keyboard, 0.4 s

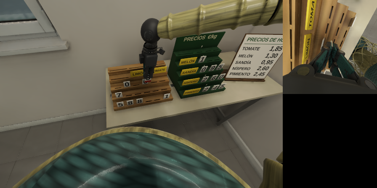R 38 412 448, -1 100 0, 21 0 -98, 4. Base. Head 18 53. Camera 601, 0 80 60, 100 0 0

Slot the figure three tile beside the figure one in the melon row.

> d86 r20 w35 x4
